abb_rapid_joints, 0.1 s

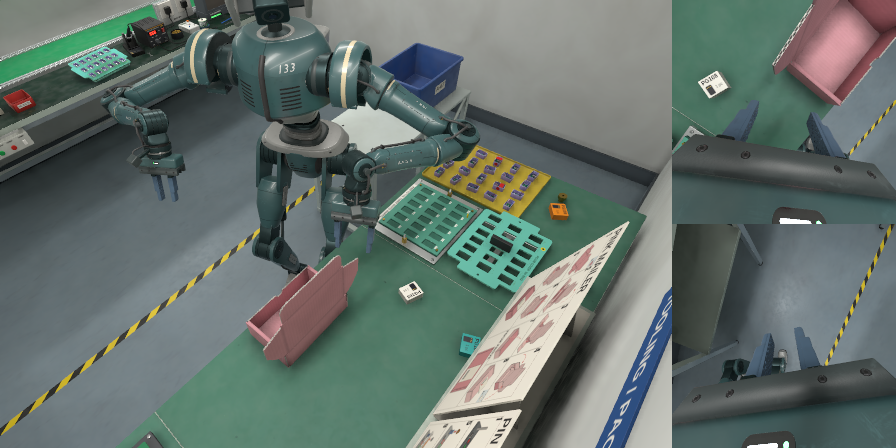R joints 45 63 -47 135 61 -93 53, 388 -236 969, 34 4 -94, 14 -99 1, 30. L joints 27 68 -30 129 59 -87 48, 407 312 948, 35 2 -94, 3 -100 -1, 68. Torso joints 420. Base. Camera 1033 512 1755, -63 -24 -74, -30 95 -6
T_ROB_R: MoveAbsJ [45.2,62.6,-47.0,135.0,61.1,-92.9,52.6], vmax, fine, tool0;
T_ROB_R: g_MoveTo 29.9;
T_ROB_L: MoveAbsJ [27.3,68.4,-30.4,128.6,58.6,-87.5,47.9], vmax, fine, tool0;
T_ROB_L: g_MoveTo 68.4;
Set_torso [419.8];
Set_base [0.0,0.0,0.0];

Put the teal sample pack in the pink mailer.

T_ROB_R: MoveAbsJ [45.2,62.6,-47.1,135.1,61.1,-92.9,52.7], vmax, fine, tool0;
T_ROB_L: MoveAbsJ [23.4,72.8,-28.4,122.1,58.2,-81.9,48.3], vmax, fine, tool0;
T_ROB_L: g_MoveTo 74.4;
